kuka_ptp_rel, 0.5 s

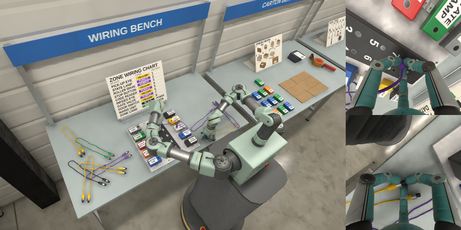R joints 86 19 -108 124 -132 91 -118, 344 -42 2, 0 0 -100, 94 33 0, 13, tips 0 -15 131, 12 7 130, -13 9 131. L joints 79 37 -78 79 -137 114 65, 580 252 70, 0 0 -100, 48 88 0, 8, tips 0 9 146, 11 -6 146, -11 -7 145. Torso joints 376. Base. Camera -163 764 1332, 48 -42 -77, -58 -81 9

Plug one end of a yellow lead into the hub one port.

R: PTP_REL {A1 3.43, A2 0.35, A3 2.42, A4 1.69, A5 3.78, A6 1.62, A7 -0.51}
R: GRIP(0.0)
R: SET_thumb({thumb_x 0.0, thumb_y 1.3, thumb_z -0.5})
R: SET_index({index_x -2.2, index_y -1.8, index_z -1.6})
R: SET_middle({middle_x 0.6, middle_y -1.8, middle_z -1.1})
L: GRIP(0.0)
